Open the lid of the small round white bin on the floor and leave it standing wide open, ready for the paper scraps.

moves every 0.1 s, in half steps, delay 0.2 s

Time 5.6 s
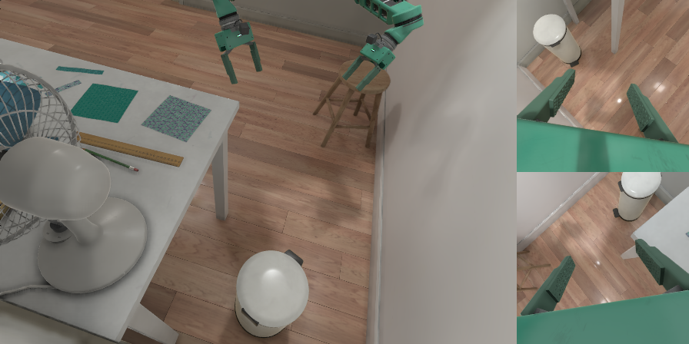C554 R500641448537584460431496428104e515594560 L592649460446577466476525594088e600601573

hold
B501500497
B503499490
B506499479
B509498468
B513498457
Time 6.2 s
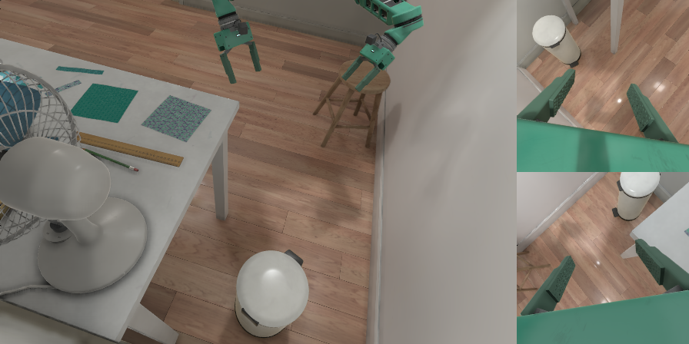C554 R498641448536584459429496430104e516594559 L590649458445577468479525595088e601601570

B516497448
B517496440
B519496433
B521495427
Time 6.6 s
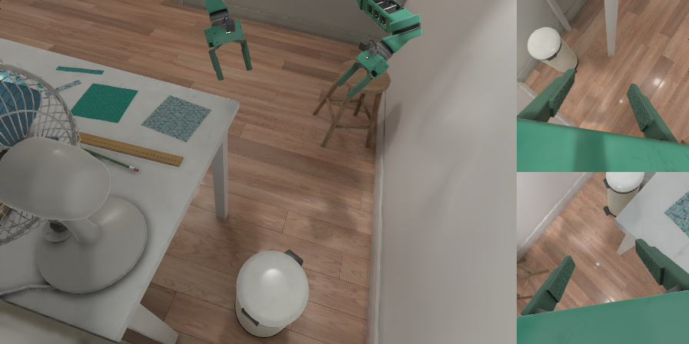C554 R487640450530583454420496441104e521594558 L580649447441577476493525597088e607601556

B523495423
B523495420
B523495419
B523494419
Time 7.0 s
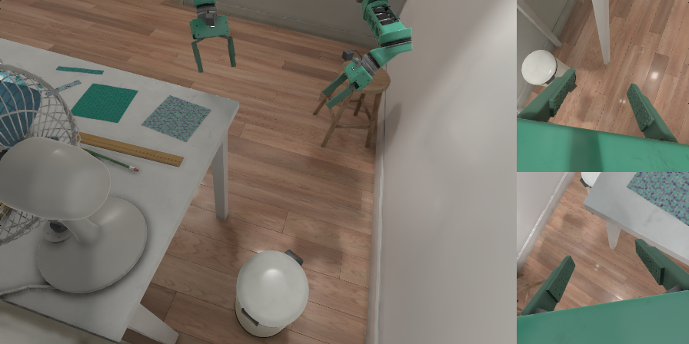C554 R471640457519583448408496460104e528594554 L561649433437577490515525596088e612601533

B523494421
B523495424
B521495428
B519496434
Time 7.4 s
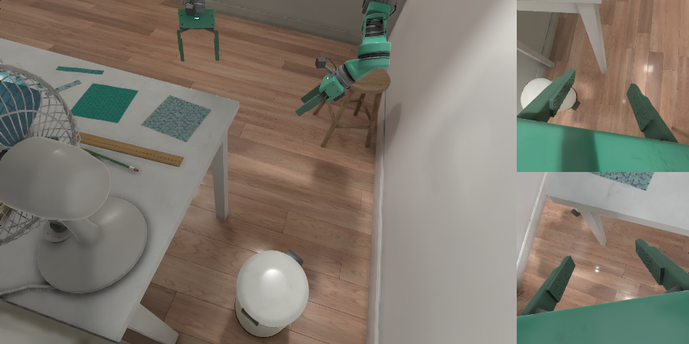C554 R456640468506583445402496483104e535594549 L538649423436577505537525590088e611601509

B517496441
B515497449
B512498458
B509499467
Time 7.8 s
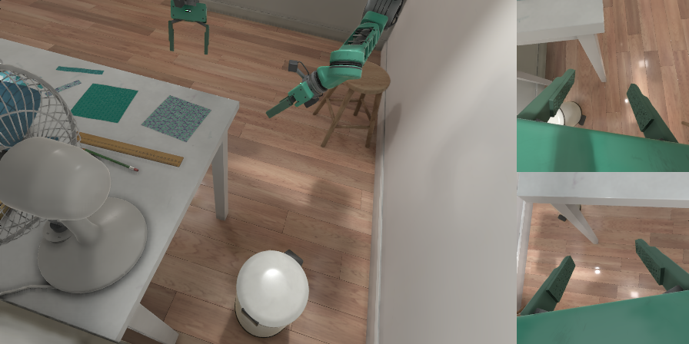C554 R447640478496583445400496500104e538594544 L519649420438577516552525582088e606601491

B506499479
B503499490
hold
hold
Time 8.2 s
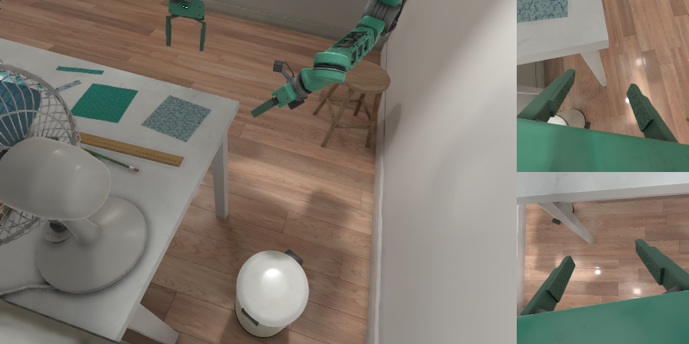C554 R444641482493583445400496508104e540594542 L512649419440577520558525578088e604601484

hold
hold
hold
hold
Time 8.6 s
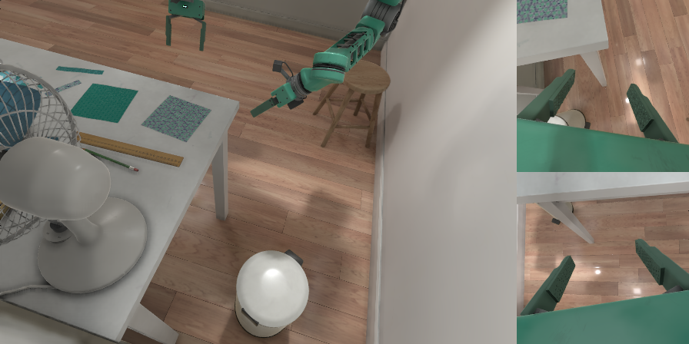C554 R444641482493584446400496507104e540594542 L512649419439577520558525578088e604601485

hold
R500504500 L500504500
R500514500e500514500 L500514500e500514500
R500530500e500530500 L500530500e500530500
R500544500e500544500 L500544500e500544500
R500552500e500546500 L500552500e500548500
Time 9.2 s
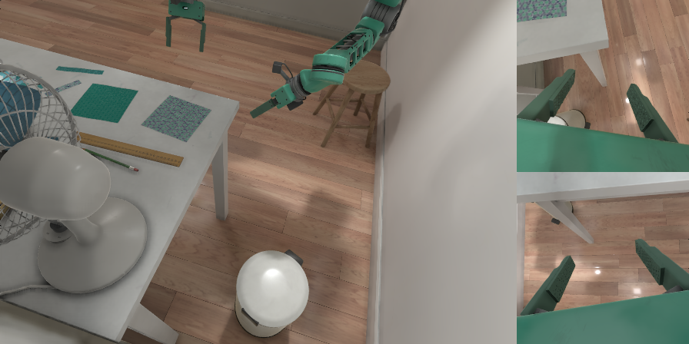C554 R444643482493584446400496507104e540597542 L512652419440577520558525578088e604603484

R500556500e500548500 L500556500e500548500
R500552500e500546500 L500552500e500546500
R500548500e500546500 L500546500e500546500
R500544500e500546500 L500544500e500546500
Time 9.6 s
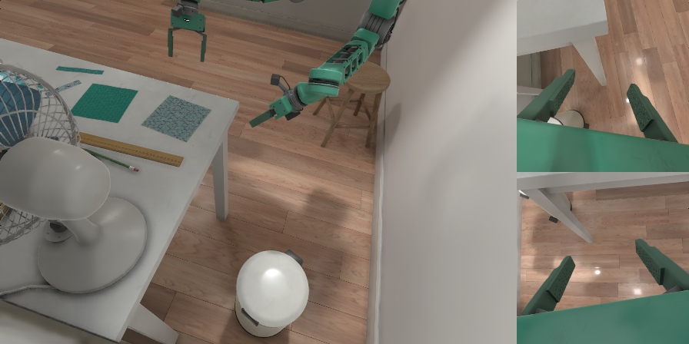C554 R444654482493584446400496507104e540606542 L512662419440577520558525578088e604612484

R500546500e500546500 L500544500e500546500
R500546500e500546500 L500546500e500546500
R500544500e500546500 L500544500e500546500
R500546500e500546500 L500546500e500546500
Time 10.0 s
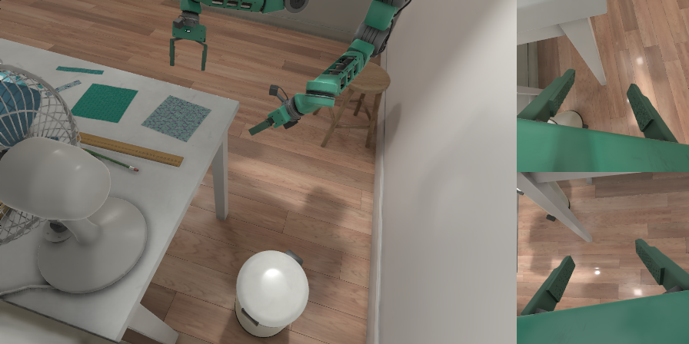C554 R444663482493584446400496507104e540615542 L512671419439577520558525578088e604621485

R500546500e500546500 L500546500e500546500
R500546500e500546500 L500546500e500546500
R500544500e500546500 L500544500e500546500
R500538500e500546500 L500538500e500544500
